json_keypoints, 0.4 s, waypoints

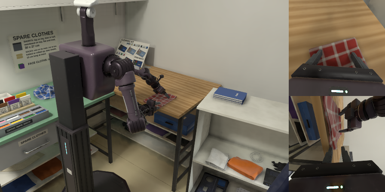R 535 -146 827, 98 -4 -20, 20 -1 98, 28. L 737 -66 819, 63 -23 -74, -35 -94 -1, 96. Base. Camera -770 -1034 1661, 71 55 -43, 62 -78 2
{"right": {"points": [418.1, -141.3, 851.4, 530.6, -145.5, 803.6, 540.4, -145.8, 850.4]}, "left": {"points": [661.9, -38.5, 908.5, 717.5, -120.1, 819.1, 757.4, -11.5, 819.7]}, "base": [0.0, 0.0, 0.000]}

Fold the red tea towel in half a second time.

{"right": {"points": [415.2, -139.8, 891.0, 515.3, -143.5, 820.7, 534.5, -144.1, 864.5]}, "left": {"points": [662.0, -38.6, 908.2, 717.7, -120.0, 818.6, 757.6, -11.4, 819.4]}, "base": [0.1, 0.0, 0.000]}
